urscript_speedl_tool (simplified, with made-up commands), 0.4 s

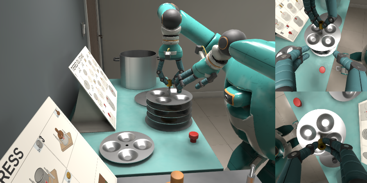R 122 297 881, 1 100 1, -98 1 21, 11, tips 0 -15 145, 12 11 146, -12 14 146. L 175 283 768, -33 74 59, 92 11 38, 64, tips 0 41 146, 12 -39 146, -12 -40 147. Base. Camera 1356, -1 36 93, 100 2 0

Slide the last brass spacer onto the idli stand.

right: speedl(in_tool([0.000, -0.001, 0.024, 0.00, 0.00, 0.00]), a=5)
right: rq_move(255)
right: set_thumb([0.000, -0.009, 0.006])
right: set_index([0.000, 0.009, 0.004])
right: set_middle([0.000, 0.009, 0.006])
left: speedl(in_tool([0.000, 0.000, 0.000, 0.00, 0.00, 0.00]), a=5)
left: rq_move(126)
left: set_thumb([0.000, 0.000, 0.000])
left: set_index([0.000, 0.000, 0.000])
left: set_middle([0.000, 0.000, 0.000])
set_base([0.000, 0.000, 0.000])
